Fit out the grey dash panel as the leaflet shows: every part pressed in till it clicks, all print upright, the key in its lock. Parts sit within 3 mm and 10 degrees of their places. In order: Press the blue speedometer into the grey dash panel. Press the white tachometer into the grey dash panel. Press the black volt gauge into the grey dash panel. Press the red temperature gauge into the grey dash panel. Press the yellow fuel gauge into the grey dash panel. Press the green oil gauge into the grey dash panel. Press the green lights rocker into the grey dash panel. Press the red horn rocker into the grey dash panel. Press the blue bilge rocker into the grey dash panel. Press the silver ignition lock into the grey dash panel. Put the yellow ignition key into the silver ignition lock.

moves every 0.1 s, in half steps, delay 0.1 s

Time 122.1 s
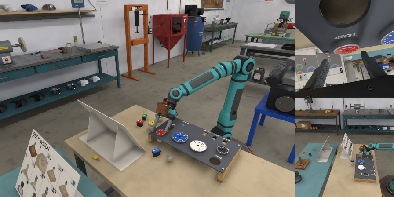C527 R514667477458564436584500445078

R478484578500458500500
R477492579500456500500
R478498576502454499500
R478504577502454499500
R479512577502454499500
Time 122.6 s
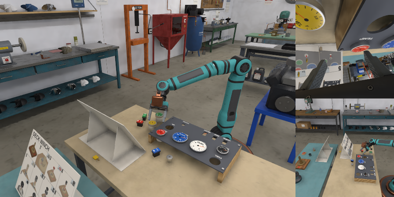C527 R509665494480565426597501475082

R480520576502456500500
R484532565502462498500
R488538551502468498500
R495538530500478498500
R500530516500486500500
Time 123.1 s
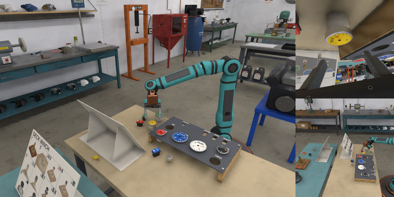C527 R505671508503565424600500504082

R502518504500492500500
hold
hold
hold
R502500500
R502504500
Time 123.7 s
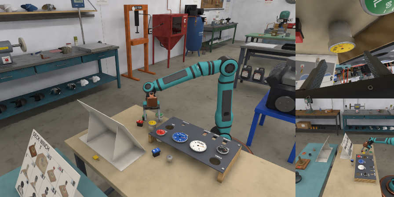C527 R505674509507565424600500509082

R502512500
R504518500
R504522500
R502522500
R502518502
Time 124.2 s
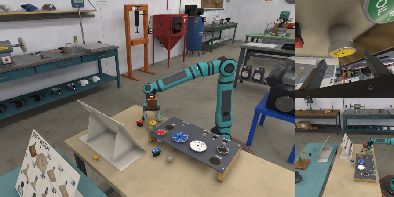C527 R505678509507565424600500509082

R502512502
hold
hold
hold
R502498500500500500460
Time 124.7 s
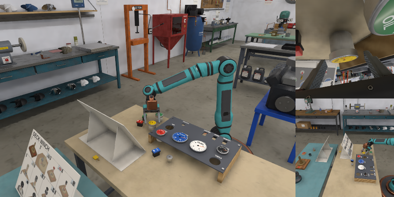C527 R505681510507565424600500509082

R502498500500500500460
R502498500500500500460
R502496500500500500490
R502496500500500500490
R502496498502500500490
hold
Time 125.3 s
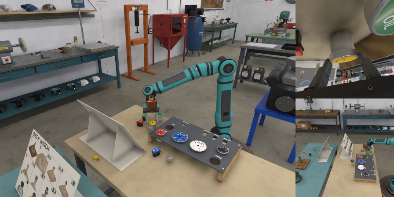C527 R505681510507565424600500509058

R504496500500500502500
hold
hold
R502498500
hold
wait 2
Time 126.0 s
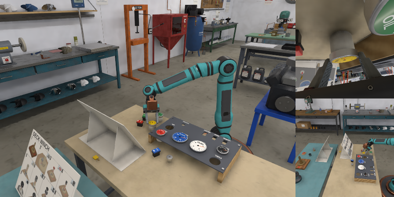C527 R505681509507565424600500509058

R502488500
R502474500500502500500
R504450496500506500500
R507430493500514500500
R516408479500526500500
R528398461500536500500
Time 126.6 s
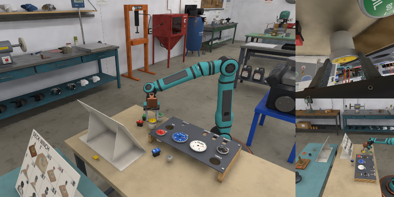C527 R505674509504565424600500506058

R545402440500542502500
R556418425500546502500
R565440416498550502500
R569456412498552502500
R570472413498552501500
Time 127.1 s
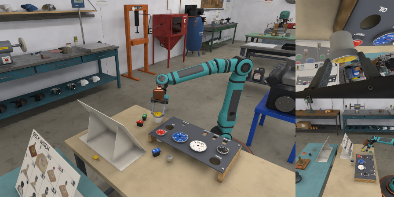C527 R514655496481566427597500474058

R568482416498550501500
R564492423498548501500
R559496429499546503500
R554496436499542503500
R549496442498536501500
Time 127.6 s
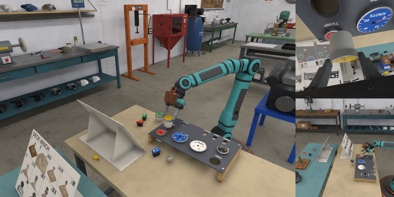C527 R528652478454566440580500439058

R545496445500534500500
R544496448500532500500
R543498447500532500500
R544496451497532500500
R545498447497536500500
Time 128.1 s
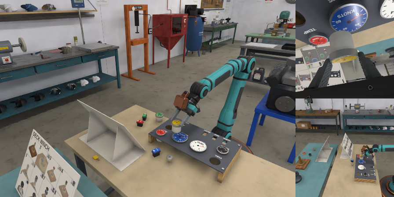C527 R538652465440566455560501420058

R551496443498540499500
R558496435500544500500
R562496428499546502500
R568498423499550502500
R573498419500550500500
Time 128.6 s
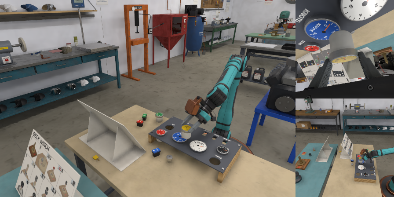C527 R549652451429565475533500406058

R576498417500552500500
R581500413500552498500
R584502410500550500500
R584510410500548498500
R578522418500542498500
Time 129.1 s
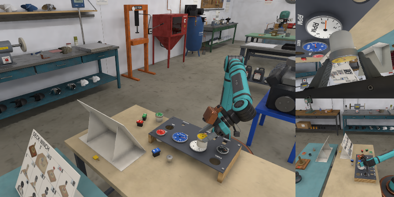C527 R566651432424565504495500400058

R560538436500536498500
R539550460502526498500
R518546481501516498500
R505534496
R501516504
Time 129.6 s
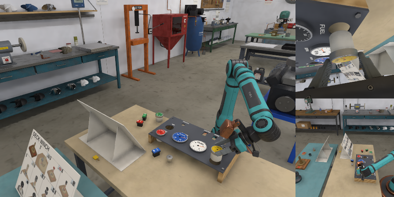C527 R579659418427565523470500405058

hold
R501500502500500500500
hold
hold
hold
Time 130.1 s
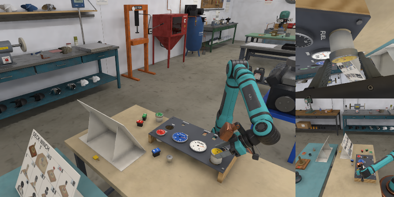C527 R579662418428565523469500405058

hold
R497496505
hold
R497496505
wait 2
R499498503
R497500503
R497502503498502501500
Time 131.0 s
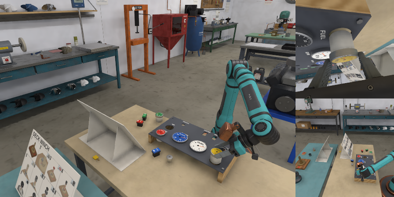C527 R579662419428565523469500405058

R497506503
R499508503
R501510502
R501510504
R501512504
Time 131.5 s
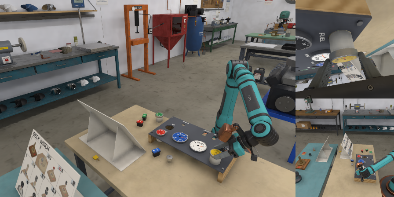C527 R578664419428565524469500405058

R501512504
R501512502
R501510502
R499510503
R499510503
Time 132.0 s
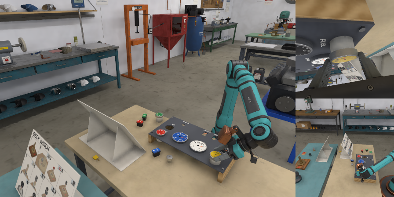C527 R578667419428565524469500405058

R499510503
R501510502
R501510502
R501512504
R499512504
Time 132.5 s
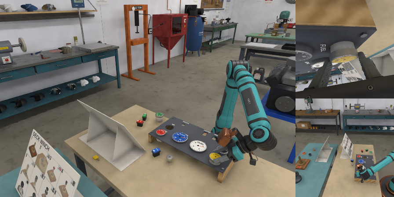C527 R578670419428565524469500405058

R499510503
R501510502
R501510502
R501510502
R499512503
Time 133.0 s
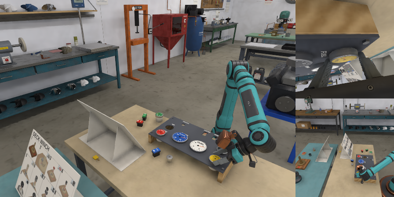C527 R578673419428565524469500405058

R499516503
R499520503
R499496503499500498500
hold
R499496503499500498500
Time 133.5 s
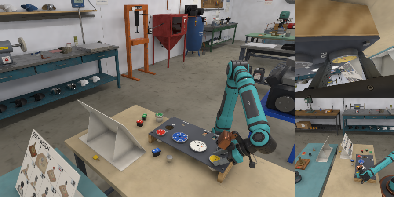C527 R578673419427564524469500405058

hold
hold
hold
hold
R499494503
hold
hold
R501496502
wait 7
R501498502500500500511
hold
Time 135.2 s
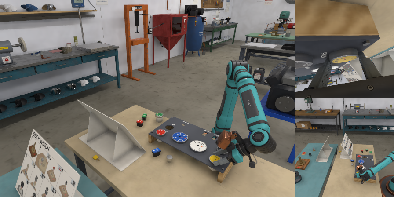C527 R578673419428565523469499405060

hold
hold
R499494504
R499486504
R496474508500498500500
R488462521499494498500
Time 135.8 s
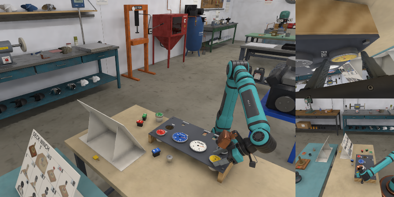C527 R578672419428565524469500405069

R477456539499486498503
R461462569500476500500
R449472590500466500503
R441484603500460500500
R443490605500456500503
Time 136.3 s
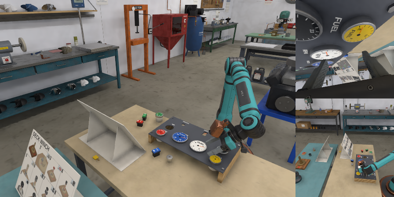C527 R571665431425565512484500401075

R444494602500454500500
R448498599500454500500
R449498595498454500500
R452498592498454500504
R454498588498454500500
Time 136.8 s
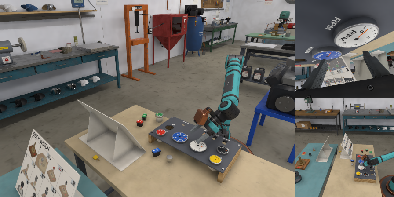C527 R558665453426566486519500402082

R458498585500456500500
R462498576500458500500
R466498571500462500500
R469498563500466500500
R471496557500470500500
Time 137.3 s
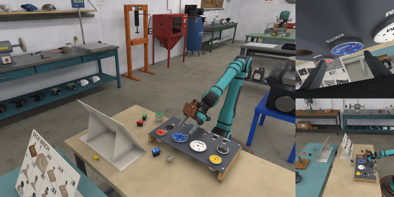C527 R549665470435567463550500413082

R474496554499472502500
R473498554499472502500
R474498555502470501500
R473496556502470501500
R474496557500468500500
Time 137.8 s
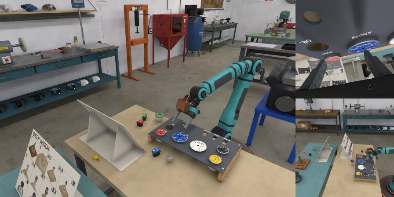C527 R543665482446567449568500427082

R470498563500466500500
R466498570500462500500
R463498578500460500500
R462498583500458500500
R459498588501456502500
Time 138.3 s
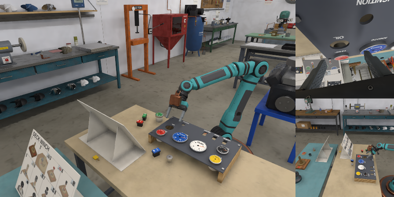C527 R536665497462566436586500449082

R458500592503454501500
R454502599502454499500
R453504604501454497500
R452512609501456497500
R453520608502456500500
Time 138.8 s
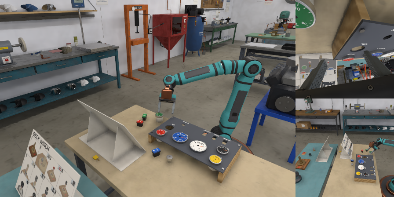C527 R526665519485566427598500481082

R461532594502462500500
R469540575502468500500
R482540547502478498500
R492534524502486498500
R500522508
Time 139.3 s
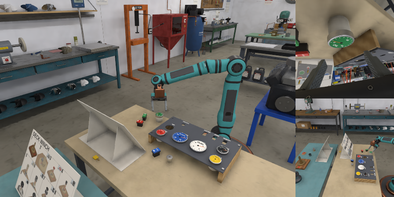C527 R518672536504566425600501505082

hold
hold
hold
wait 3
R504498498
hold
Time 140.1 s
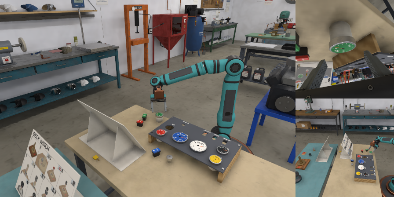C527 R518674537505567426600500507082

hold
hold
R504500500
R504504500
R504512500
R504518500
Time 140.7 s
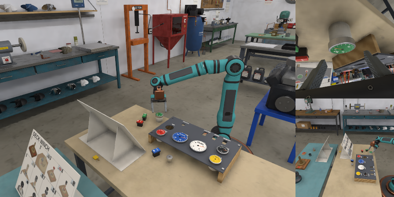C527 R518675536505567426600500507082

R502522500
R502522500
R502518500
R504512500
hold
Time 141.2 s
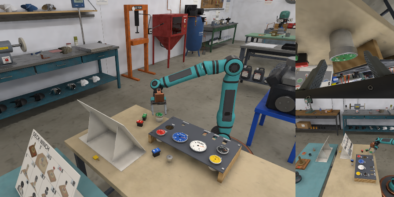C527 R518680536505567426600500507082

hold
hold
R502496500502500500460
R502498500500500500460
R502498500500500500460
R502498500500500500460
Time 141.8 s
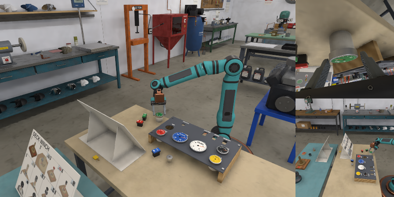C527 R518680536505567426600500507059

R502498500500500500490
R502498500500500500490
R502498500500500502490
hold
hold
R502498500500500500500
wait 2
R504488500
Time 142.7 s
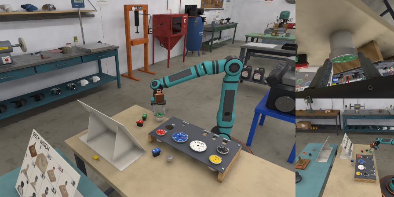C527 R518680536505567426600500507058

R504478500500502500500
R502460498500514500500
R498448494500528500500
R497438488500546502500
R496438480500560502500
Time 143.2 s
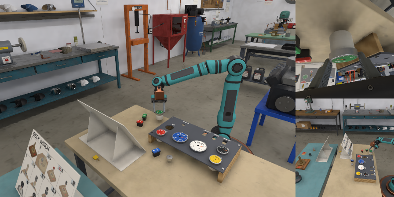C527 R518674536498567426600499496058

R500442474500570502500
R500448467500574502500
R502456464499576502500
R503462462499576503500
R506470462499574503500
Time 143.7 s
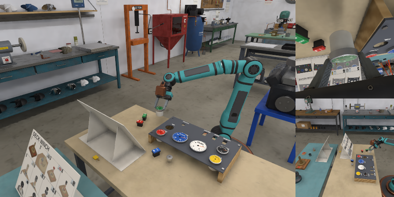C527 R517663529460568438584499446058

R507476465501570502500
R507482469499562501500
R507486474499554502500
R507488476499548502500
R506490478501546503500
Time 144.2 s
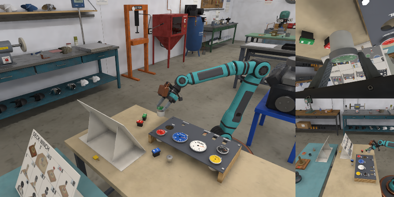C527 R518659522436568464548499412058

R506492479499544502500
R507492479499542502500
R509492480500542500500
R510494480500544500500
R508494479500546500500
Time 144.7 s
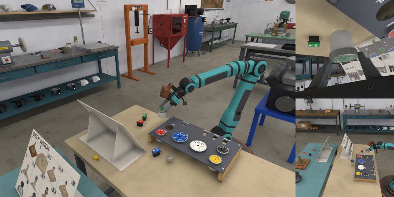C527 R519658517427567488517500401058

R509496477500550502500
R512496473500558500500
R516496468500566502500
R518494464500572500500
R520496461500576500500
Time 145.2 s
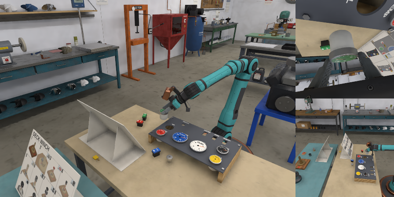C527 R522658511428567519474500403058

R524498458500576500500
R525500455500576500500
R529500452500574500500
R530500448500572497500
R529504449501566499500
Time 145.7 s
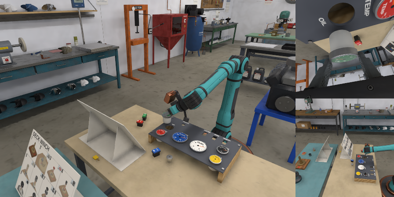C527 R527657501449567555426499433058

R525510456501554498500
R517518470501536498500
R509522487499518497500
hold
R503508503
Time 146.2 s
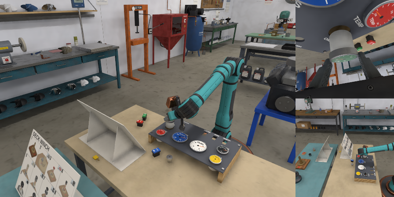C527 R531661493469567568409500459058

hold
R502500501
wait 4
R501498503
hold
hold
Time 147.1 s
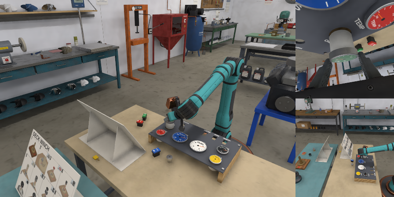C527 R531662493469567568409500459058

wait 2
R501498503500502500500
R499502502
R499506502
R502510501
R502510501
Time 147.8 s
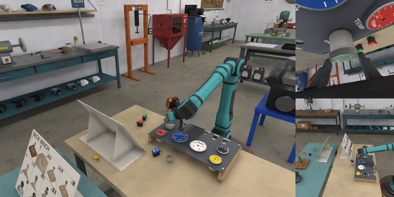C527 R530662493470567568408500460058

R502510501
R502510501
R502510501
R502512501
R502512501
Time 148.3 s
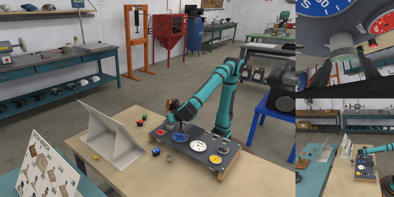C527 R531665493470567568408500460058

R502512501
R502510501
R501510503
R501510503
R502512501
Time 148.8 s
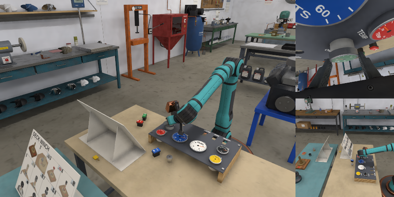C527 R531668493470567568408500460058

R502512501
R502512501
R502510501
R502510501
R502512501
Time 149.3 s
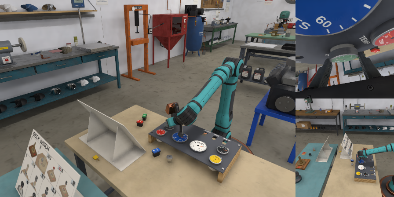C527 R531671493470567568408500460058

R502512501
R502512501
R502516501
R502520501
R502498501500500500500
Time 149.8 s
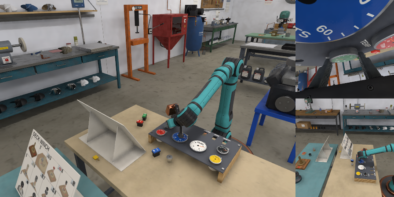C527 R531673493469566568408499460058

R502496501498500499500
hold
hold
hold
R502496501
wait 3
R502494501
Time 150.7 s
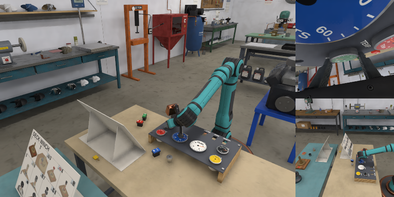C527 R531673493470567568408500460058

hold
hold
R502498501
hold
hold
hold
R502498501500500500511
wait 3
R501494503
R501484503
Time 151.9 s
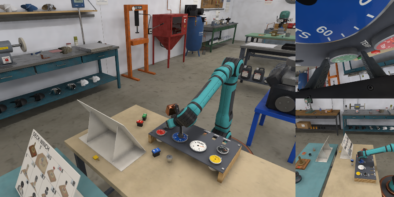C527 R531673493470567568408500460069

R496474509498498499500
R482468527498492499500
R462472551500484500497
R442478575500472500500
R428488589499462502500
